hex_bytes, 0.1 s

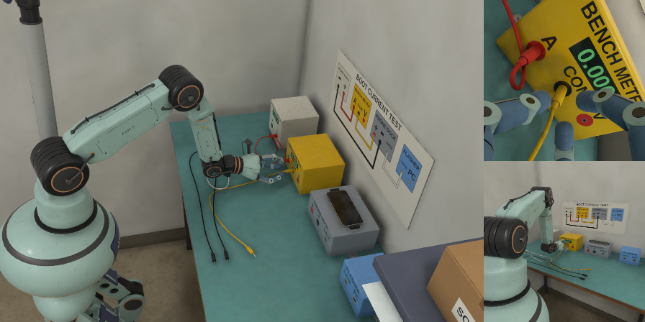R 156 1061 1215, 93 27 24, 34 -44 -83, 26, tips 0 -22 147, 18 10 147, -18 10 147. Base. Camera 1119, 1 65 76, 100 -2 0

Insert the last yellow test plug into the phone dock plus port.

7F88637778C476390ED20800800800800800800800800800800800800
